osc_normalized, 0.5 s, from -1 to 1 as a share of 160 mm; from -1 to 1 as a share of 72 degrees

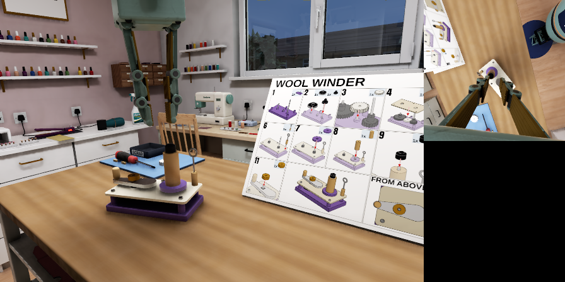R 626 68 211, 0 -2 -100, -82 58 -2, 33. Base. Camera 208 -296 270, 84 49 -22, 50 -87 -4

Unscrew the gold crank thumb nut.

[-0.023, 0.412, -0.373, -0.001, -0.003, -0.258, 0.62, 0.000, 0.000, 0.000]
